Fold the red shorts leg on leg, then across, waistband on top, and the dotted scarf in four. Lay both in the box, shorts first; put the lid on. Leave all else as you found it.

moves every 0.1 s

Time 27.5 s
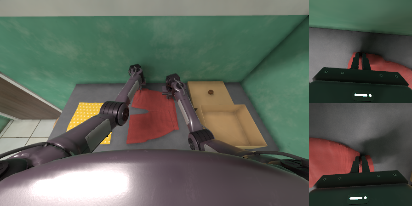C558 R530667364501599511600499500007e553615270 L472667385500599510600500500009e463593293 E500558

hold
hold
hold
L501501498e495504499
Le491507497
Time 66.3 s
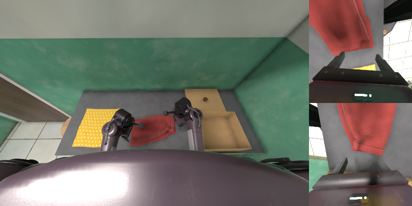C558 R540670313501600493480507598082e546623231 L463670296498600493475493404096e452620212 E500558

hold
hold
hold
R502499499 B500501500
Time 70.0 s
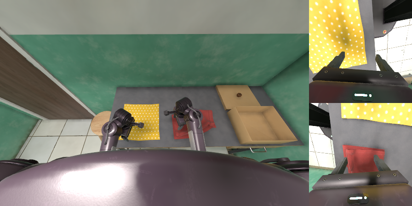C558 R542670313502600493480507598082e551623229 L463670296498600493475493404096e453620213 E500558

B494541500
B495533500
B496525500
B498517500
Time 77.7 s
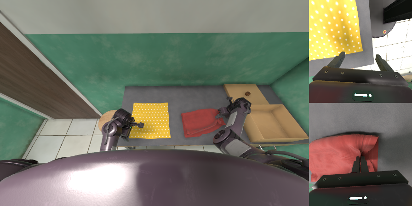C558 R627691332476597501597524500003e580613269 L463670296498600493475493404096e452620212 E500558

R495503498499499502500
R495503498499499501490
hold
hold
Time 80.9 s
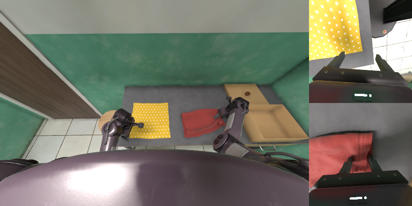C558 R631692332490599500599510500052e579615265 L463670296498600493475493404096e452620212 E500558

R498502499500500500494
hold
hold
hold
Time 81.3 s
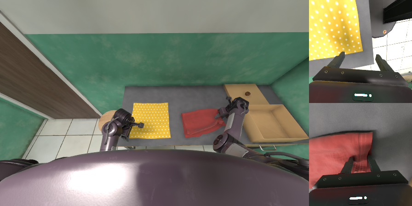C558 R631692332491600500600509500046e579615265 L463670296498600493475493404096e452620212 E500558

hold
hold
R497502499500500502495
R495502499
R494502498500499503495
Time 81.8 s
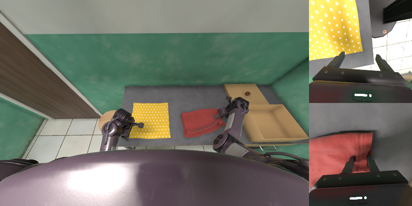C558 R630692332489599500599511500037e579615265 L463670296498600493475493404096e452620212 E500558

R494502498500499503500
R494502498500500503497
R493502498500500503500
hold
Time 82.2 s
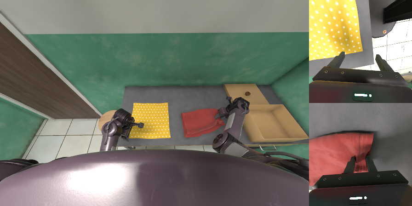C558 R629692332487599500599513500034e579615266 L463670296498600493475492404096e452620212 E500558

R495502498
R495502498
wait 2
R495502498499500503493
R494502498499500505490
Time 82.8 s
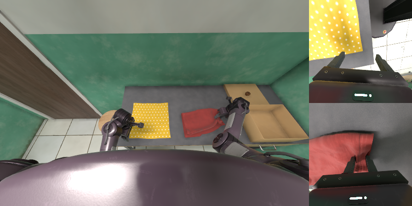C558 R629692332485599500599515500034e579615266 L463670296498600493475493404096e452620212 E500558

R494502498500499505500
R493502498500499505500
R493503498500500506500
R493502498500500506490
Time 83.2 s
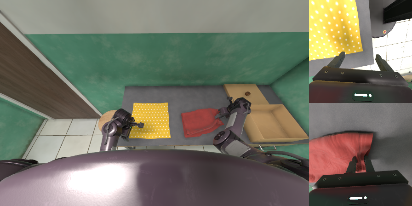C558 R628692332478598500598522500018e579613268 L463670296498600493475493404096e452620212 E500558

R493503498499500507500
R493502498499500508493
R492503498500499508500
R492502499500499506500
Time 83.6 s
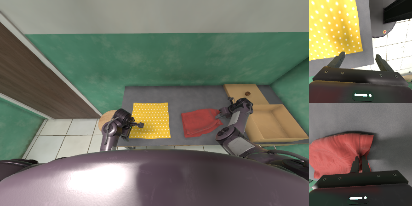C558 R627691332469595500595531500008e582611271 L463670296498600493475493404096e452620212 E500558

R493503498
hold
R493504498
hold
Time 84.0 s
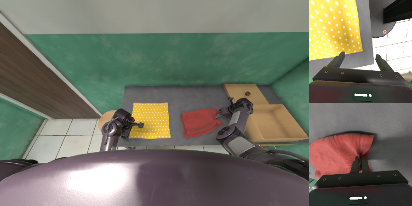C558 R626691332468595500595532500008e582610272 L463670296498600493475493404096e452620212 E500558

hold
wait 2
R492497498500500501500
R490492498501500501500
R490489498502500500500
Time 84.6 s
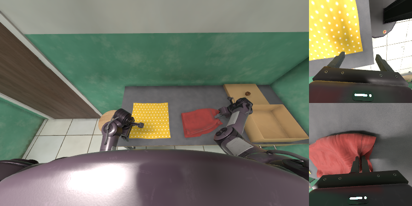C558 R624690332468595501595532501007e579612270 L463670296498600493475492404096e452620212 E500558

R490488498502500499495
R490487498502500499500
R490487499502500499500
R489487499503500499500
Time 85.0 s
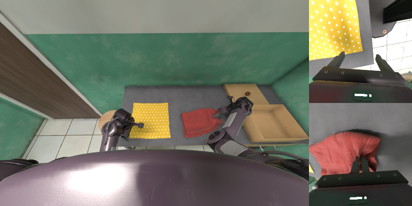C558 R620685331470595504595530501006e573615268 L463670296498600493475493404096e452620212 E500558

R488487499503500498500
R487487499502500496500
R487487499502500494500
R492491499502500496500
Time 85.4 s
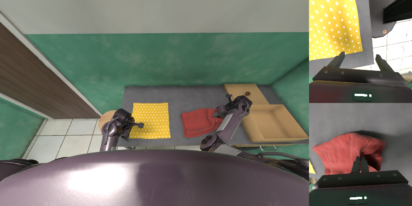C558 R616680331474596507597526502004e565618263 L463670296498600493475492404096e452620212 E500558

hold
hold
hold
R499499499
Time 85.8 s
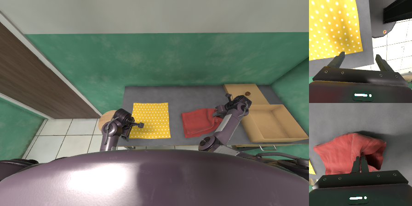C558 R615679331476597508597524502004e564619263 L463670296498600493475492404096e452620212 E500558

hold
R496496499501500498500
R491491499502501494500
R487487499503501491500
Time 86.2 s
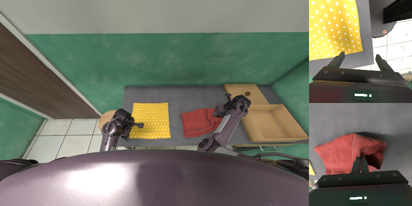C558 R613677331480598510598520502004e562620260 L463670296498600493475492404096e452620212 E500558

R485486498503501491500
R485486498503501491500
R485487499504501490500
R485487499504501490500
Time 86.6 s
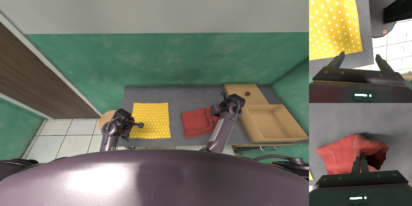C558 R607671331495599515600505501004e557623249 L463670296498600493475492404096e452620212 E500558

R484488499502501490500
R484490499501502490500
R485491499501502490500
R485494500501502490500
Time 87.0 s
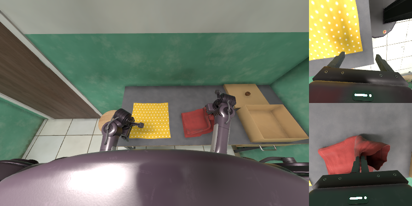C558 R600667331511598517599489498004e563624237 L463670296498600493475492404096e452620212 E500558

R484498500500502489500
R484501499500502488500
R484503499500502488500
R488504498500501491500
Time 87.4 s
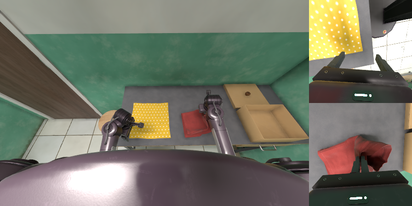C558 R593667331529594516596472495004e581621232 L463670296498600493475492404096e452620212 E500558

R494502498
hold
hold
hold
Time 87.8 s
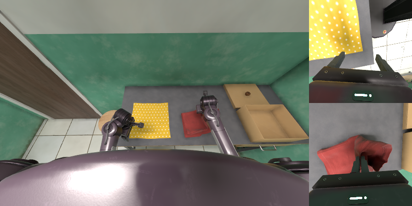C558 R592668331532593516595469495004e584620232 L463670296498600493475492404096e452620212 E500558

hold
hold
R493501500500501495500
R486504500500502490500
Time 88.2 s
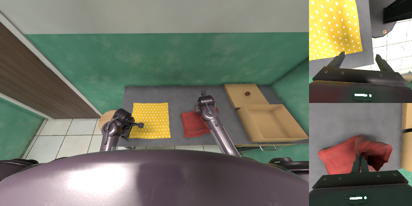C558 R590669331537592516593464494004e587619234 L463670296498600493475493404096e452620213 E500558

R485507499500502488500
R486508499500502489500
R486508499500502490500
R486508498500501490500
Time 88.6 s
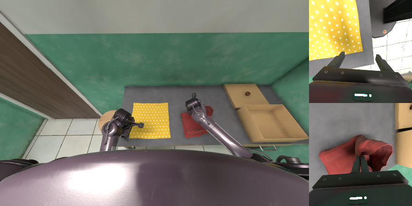C558 R584672331552584515585449491004e598612245 L463670296498600493475492404096e452620212 E500558

R486508498500501490500
R487508498500502491500
R487508498500502491500
R487508499500501491500
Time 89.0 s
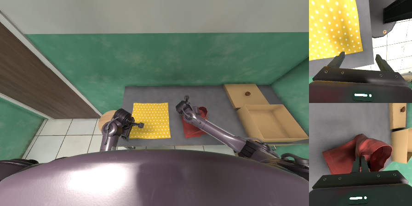C558 R579676331563577513578438489004e599609256 L463670296498600493475492404096e452620212 E500558

R488508499500501492500
R489508499500501493500
R490507499500501493500
R491506499500501493500
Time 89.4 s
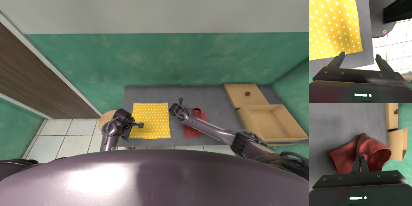C558 R574680331573568512569428488004e594608265 L463670296498600493475492404096e452620212 E500558

R492506499500501494500
R493505499500501495500
R496503499
hold
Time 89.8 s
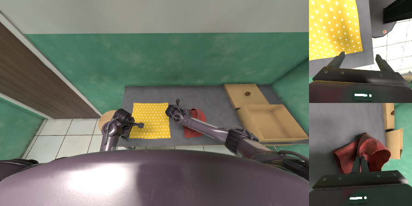C558 R572682331577563511564424487004e589609268 L463670296498600493475492404096e452620212 E500558

hold
hold
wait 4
R497500499
R493501499
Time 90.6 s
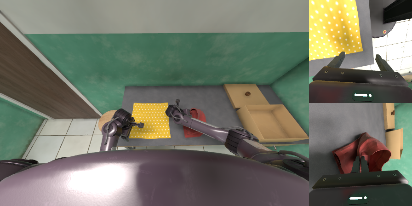C558 R572683331576564511565425487004e589609269 L463670296498600493475492404096e452620212 E500558

R491501499
R491501499
R491501499
R492500499
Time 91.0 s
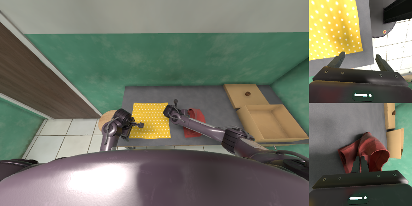C558 R568683331576563512564425487004e586610270 L463670296498600493475492404096e452620212 E500558

R495500499
hold
hold
hold
hold
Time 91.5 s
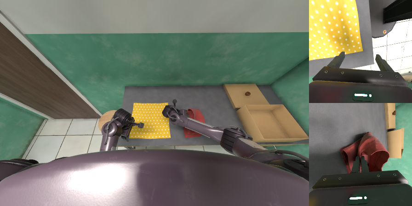C558 R567684331576564512565425487004e585610270 L463670296498600493475492404096e452620212 E500558

R499498499500500500510
R499497499500500500513
R499497499
R498497499500500499518
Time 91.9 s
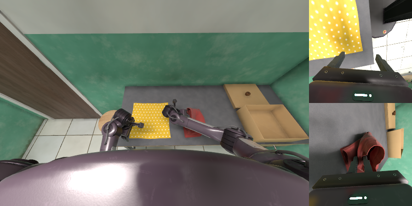C558 R567683331576563511565425487024e585610270 L463670296498600493475492404096e452620212 E500558

R498497499
R498498500500500500505
R497498500
R496498499500500501500
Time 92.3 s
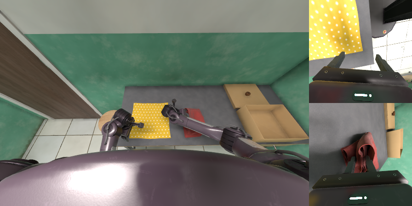C558 R566682331577563511564424488031e585610270 L463670296498600493475492404096e452620212 E500558

R494498498500500504500
R493498498500499507500
R492496499501498509500
R490493499501499509500
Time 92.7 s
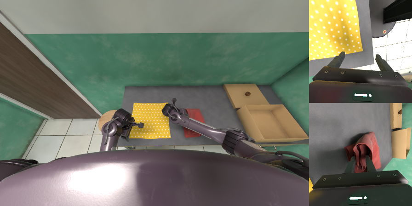C558 R562681331569571513573432488031e587611268 L463670296498600493475492404096e452620212 E500558

R488491498500499509500
R487490498500498508500
R486489497500498508500
R484487497500499509500
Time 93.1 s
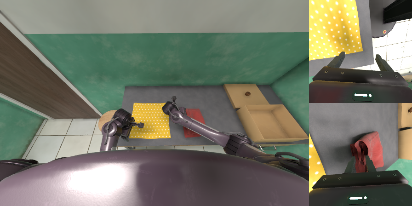C558 R557677330560579514580441490031e588612263 L463670296498600493475492404096e452620212 E500558

R483485497500499509500
R483485497500498508500
R489490498500499505500
hold
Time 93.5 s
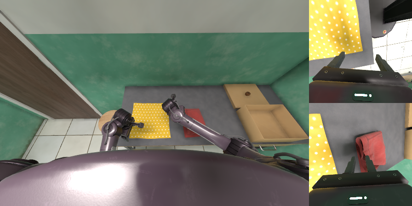C558 R551672329550585515587451492031e588614260 L463670296498600493475493404096e452620212 E500558

hold
R500499499
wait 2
R493498505498493501500 L500500509500499500495
R487497511495486502503 L499501520501498500490
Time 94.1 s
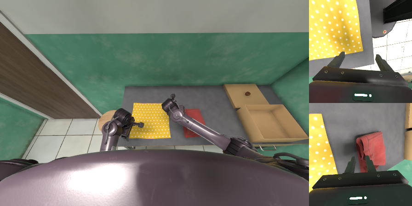C558 R550671330550585515587451493031e587614260 L463670296498600493475492403096e452621214 E500558

R485497513494484503500 L499502525501497500500
R486497512495485503500 L499502523501497500500
R491498507497490502500 L500500513
L500499503
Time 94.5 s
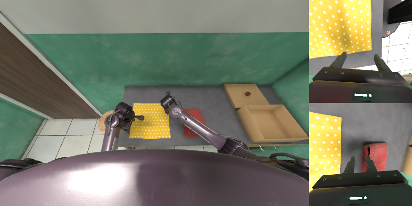C558 R544670335542589519588455518034e583616259 L463671306498600494479493403086e453623222 E500558

L500499498500500500495
R496498502499495501500 L500500506501499500500
R490498509496488502500 L500501517501498500496
R488499513495485502503 L499501524501497500500
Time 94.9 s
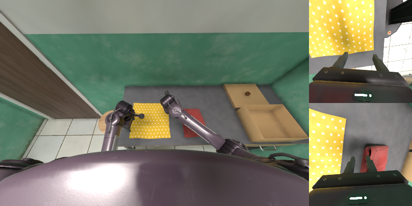C558 R542670338539590520586457527034e581617260 L463671311498600494480494402077e452623226 E500558

R488499513495484503504 L498502525501497499495
R489499512494484503500 L499501524501497499500
R491499510494484503500 L500501522501497500495
R492499510495483503500 L500501523501497500500
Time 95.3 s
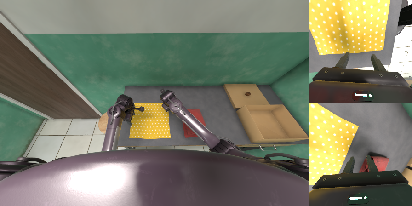C558 R537670343530593520578464551038e575619259 L463672321499600495485495401067e453624235 E500558

R493500511495483503500 L500501523501497500495
R493500512494483503500 L500501524502498500500
R493501512494482503500 L499501524502498500495
R493501511494482503500 L499501523501497500500
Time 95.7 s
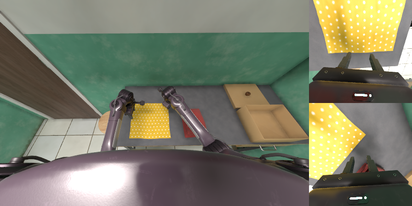C558 R534671348520596518563473573038e567620259 L462673332499600497489497401057e452623245 E500558

R493501510494483503500 L499501523501497500496
R494502510495483503500 L500500523501497500500
R494503510495483503500 L500500523501497500495
R495502511494483503500 L500501524501497500500
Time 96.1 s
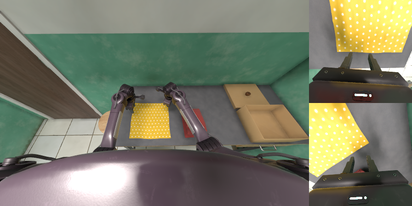C558 R531672353511598513542483589038e561619263 L462674343500600498493497400048e451621255 E500558

R495503510494483503500 L499501524501497500495
R496504510494483503500 L499501523502497500500
R497504509494483503500 L500501523502498500495
R498504509494483503500 L500501523501498500500
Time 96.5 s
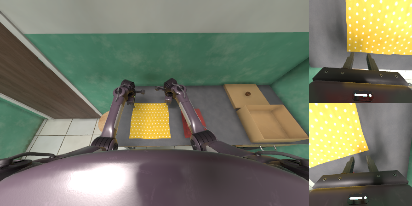C558 R530674358504600506517494598038e555615270 L462675354500600499497499400038e449618265 E500558

R498504509494483504500 L499500523501497499500
R499502507496488503500 L500500516
R499500502499495501500
R500499498
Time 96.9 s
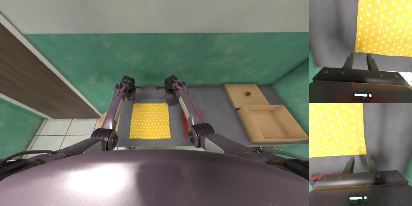C558 R529675361500600500499500600038e553611275 L462676360500600500500500400038e449614271 E500558

L500498497
hold
hold
R501500500
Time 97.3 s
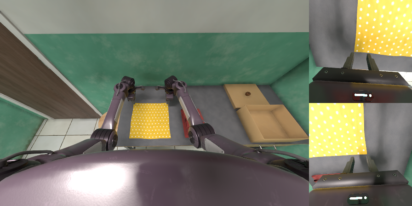C558 R529675361500600500499500600038e553612276 L462675361501600500500500400038e449614271 E500558

L501500499
R501499499
hold
hold
hold
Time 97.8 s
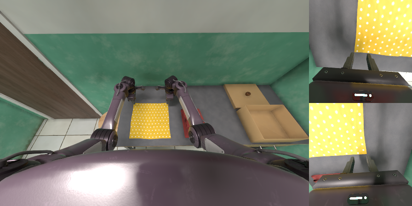C558 R529675361500600500500500600038e553611276 L462675361500600500500500400038e449614271 E500558

R500511498 L499510499
R500521497e506494509 L499521498
R500523497e505494509 L499523497
R501520498 L499520498
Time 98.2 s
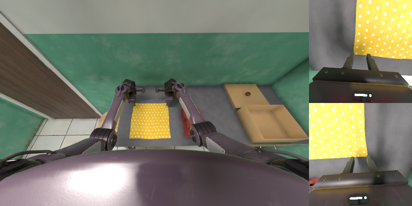C558 R529683361500600500500500600038e555610277 L462683360500600500500500400038e448614272 E500558

R500518498 L499517498
R500514498 L499514498
R500511498 L499512499
R500510498 L500510499
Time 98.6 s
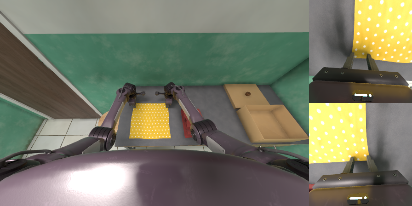C558 R529690360500600500500500600038e555609279 L461690360500600500500500400038e447613273 E500558

R500508499 L501508499
R500506499 L500506498
L500503499
hold
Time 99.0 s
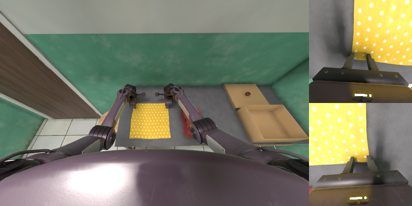C558 R529693361500600500500500600037e555608281 L461693360500600500500500400038e447613275 E500558

R500502498
hold
R500502498500500500494 L500501498500500500493
R500502498499500500500
R500502498499500500490 L500501498499500500490
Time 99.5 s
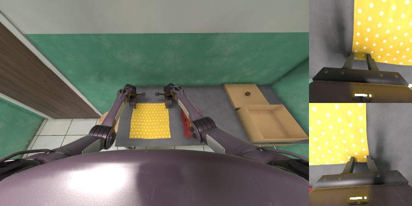C558 R529693361500600500500500600037e555608281 L461693360500600500500500400038e447613275 E500558

R500502497
R500502495499500500490 L500501496499500500490
R500502493 L500501494
R501502492499500500493 L500501494500500500493
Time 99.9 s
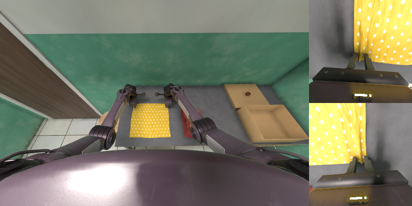C558 R529693360500600500500500600022e555608280 L461693360500600499500499400023e447613274 E500558

R501502492 L500501494
R501502493499500500496 L500501494499500500495
R501502493 L500501494
R501502493500500500496 L501501494500500500497
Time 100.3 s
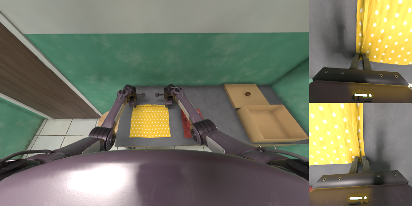C558 R529693359500600500500500600006e556610279 L461693358500600499500499400007e447614273 E500558

R501502493 L500501494
R501502493499500500495 L500501494499500500495
R501502493 L500501494
R501502494 L501501494
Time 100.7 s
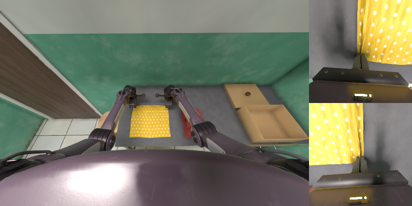C558 R529693357500600500500500600002e556611277 L461693357500600499500499400002e447615271 E500558

R501502493 L500501493
R501502493 L500501494
L500501495
hold
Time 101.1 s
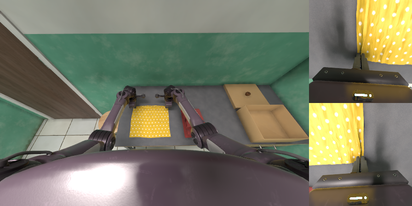C558 R529693357500600500500500600002e556612276 L461693356500600499500499400002e447615270 E500558

hold
R501498493500500499500 L500497495501500500500
R501494490501500499500 L500493491
R500489490502500500500 L500489490502500500500
